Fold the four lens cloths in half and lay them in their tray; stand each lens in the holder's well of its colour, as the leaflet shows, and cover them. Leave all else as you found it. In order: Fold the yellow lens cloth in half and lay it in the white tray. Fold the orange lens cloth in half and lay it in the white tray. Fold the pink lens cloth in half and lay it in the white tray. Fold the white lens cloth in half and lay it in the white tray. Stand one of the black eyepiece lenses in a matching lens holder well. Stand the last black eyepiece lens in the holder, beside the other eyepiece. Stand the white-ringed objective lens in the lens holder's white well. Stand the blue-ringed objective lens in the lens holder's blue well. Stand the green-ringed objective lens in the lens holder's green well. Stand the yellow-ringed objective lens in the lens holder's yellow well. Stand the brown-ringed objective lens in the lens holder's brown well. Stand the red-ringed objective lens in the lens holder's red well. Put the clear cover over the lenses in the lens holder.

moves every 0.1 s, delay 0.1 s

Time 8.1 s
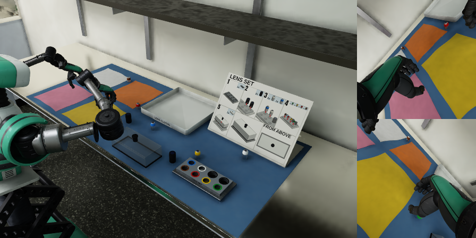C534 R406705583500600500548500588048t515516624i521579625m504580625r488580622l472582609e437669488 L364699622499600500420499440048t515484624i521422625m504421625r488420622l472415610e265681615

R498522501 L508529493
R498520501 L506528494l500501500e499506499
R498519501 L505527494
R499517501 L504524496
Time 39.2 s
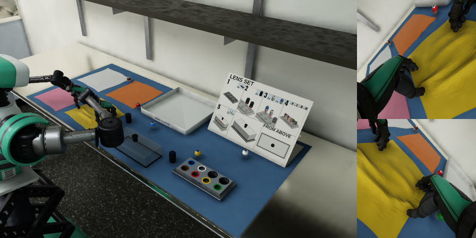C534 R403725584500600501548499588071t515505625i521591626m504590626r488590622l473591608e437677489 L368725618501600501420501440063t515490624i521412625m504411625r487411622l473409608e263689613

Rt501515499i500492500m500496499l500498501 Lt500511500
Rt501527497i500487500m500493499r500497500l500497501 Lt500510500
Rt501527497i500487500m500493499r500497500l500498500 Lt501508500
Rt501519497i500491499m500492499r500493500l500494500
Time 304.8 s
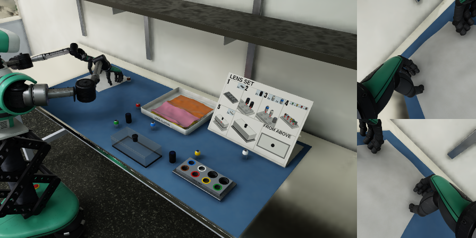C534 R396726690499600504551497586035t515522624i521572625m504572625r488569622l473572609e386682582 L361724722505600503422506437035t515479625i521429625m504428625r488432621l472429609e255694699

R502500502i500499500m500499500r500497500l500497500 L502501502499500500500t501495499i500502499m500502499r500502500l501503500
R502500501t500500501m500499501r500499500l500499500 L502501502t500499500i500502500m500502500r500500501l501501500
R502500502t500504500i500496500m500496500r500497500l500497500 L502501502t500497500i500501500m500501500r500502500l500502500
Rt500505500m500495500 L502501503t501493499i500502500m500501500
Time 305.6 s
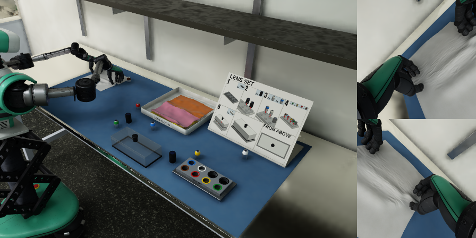C534 R397726691499600504551497586023t515528624i521566625m504566625r488564622l472566610e386682583 L362724723505600502422505437026t515475625i521434625m504434625r488434621l472432609e256694699

Rt500504499i500498500m500499500r500498500l500498500 Lt500495499r500504500l500504500
Rt500505499i500497500m500499500 Lt500492499i500503500m500502500
Rt500497501i500501500m500501500r500504500l500503500 Lt500491498i500504499m500502499
L500501500500500501500t500499500i501500500m500501500r500499500l500499500
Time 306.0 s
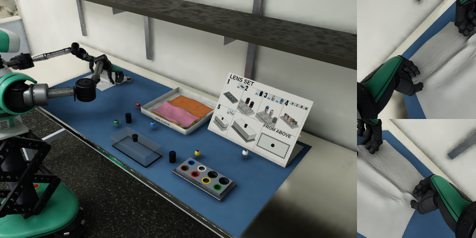C534 R397726691499600504551497586014t515534623i521563625m504564625r488561622l472563610e386682583 L362724724505600502422505437019t515470624i521436625m504435625r488438621l472436609e256694699

L500501500499500501500t500504501i500498500r500496500l500496500
L501500500499500501500i500498501
Rt499496501 L501501501t500505501
R500500500t500499500i500501500r500496500l500497500 L502501502t500505501
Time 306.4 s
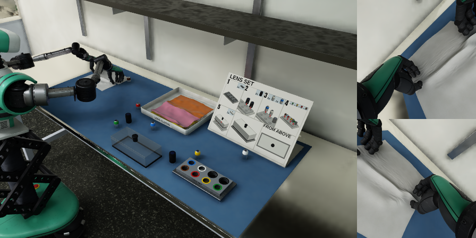C534 R397726691499600504551497586020t515530624i521565625m504566625r488566622l472567610e386682583 L362724724504600501423504437018t515469624i521435625m504436625r488435621l472433609e257694699

R500500501t500504499i500498500m500499500r500495500l500496500 L502501502t500505501m500499500
R501500502t500501500i500499500m500498500r500497500l500498500 L502501502t500500501i500502499m500500501r500505500l500505500
Ri500501500m500501500r500498500l500498500 L502501503t500494499i500504499m500501500r500506500l500506500
Rt500504500i500499500m500499500 Lt501491498i500504499m500502499
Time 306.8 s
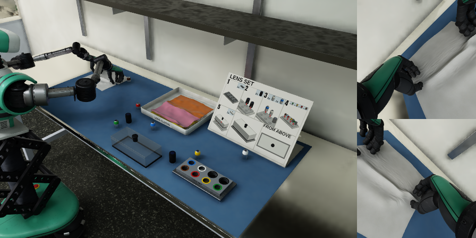C534 R397726692499600504551497586018t515531624i521564625m504564625r488562622l472564610e386682584 L363724725504600501422504437020t515472624i521436625m504435625r487437622l472435609e258693698

R501500501t500499500i500499500m500500501r500500499l500500499 L501502502t501490498i500504500m500502499r500503500l500503500
Rt500502499m500498500r500499500l500499500 Lt500494499i500502500
Rt500499500m500498500r500502500l500502500 Lm500501500
Rt500501500m500499499r500498500l500498500 Lt499500500m500501500r500502500l501502500
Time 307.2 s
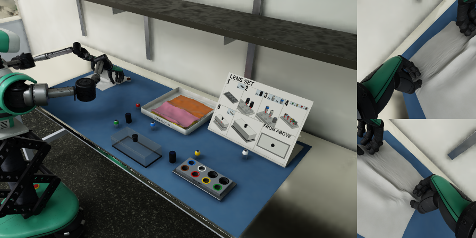C534 R397726692499600504551497586017t516532624i521564625m504563625r488562622l472564609e386682584 L363724725504600501422504437009t516464623i521440625m504437625r488441622l472439609e258693698

Rt500505499i500498499m500499499 Lt500501500
Rt500507498i500497499m500499499 L500500501t500502500i500499500
Rm500499500 L499497500501500499500t500503501i500498501m500499501r500498500l500498500
L497494500t499507501i500495501m500497501r500493500l500493500
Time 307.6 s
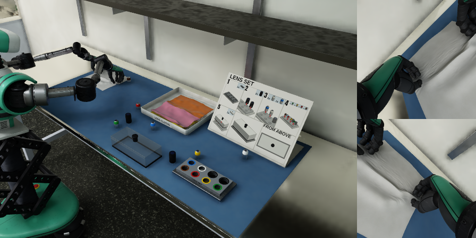C534 R397726692499600504551497586009t516538622i521561624m504562624r488559621l472561609e386682584 L363724725504600501422504437011t516465623i521440625m504438625r488442622l473441609e258693698

L496493498502500498500t499510501i500492500m500494500r500491500l500492500
Rt500501500 L496494497502500498500t500506501i500496500m500497500l500493500
Rm500499500 L496497495t500507500i500493500m500494500r500491500l500491500e493498503
Rt499493503i500504502m500501501r500502500l500502500 L496499496t500503500i500497500m500497500r500496500l500495500
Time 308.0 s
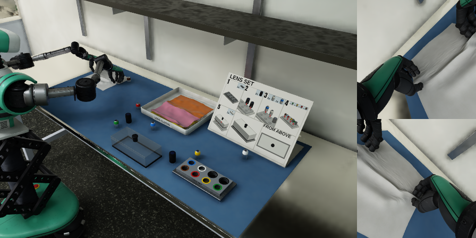C534 R397726692499600504551497586007t516539622i521561624m504562625r488559621l472561609e386682584 L362722724506600504423507437026t515474624i521433625m504432625r487432622l473431609e255693699

Rt499494502i500503501r500501500l500501500 L497501497t500506500i500494500m500494500r500494500l500494500
Rt500494502i500500501m500500501r500501500 L499503497l500496500
Rr500502500l500502500 L499504498
L500504499
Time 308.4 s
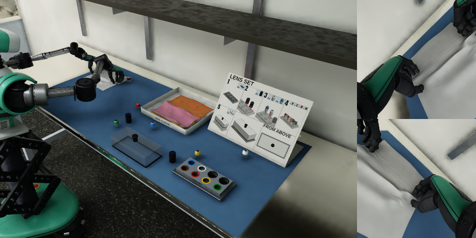C534 R397726692499600504551497586014t515533624i521563626m504562626r488561621l472563609e386682584 L361723723506600503423507437037t515479624i521427625m504427625r487427622l473424609e254694699

L500504500
Rt500498500 L500504500t500498500r500503500l500503500
L500503501t501493499i500503500m500501500r500505500l500506500
Rt500498500 L501503501t500497500m500503500r500503500l500502500
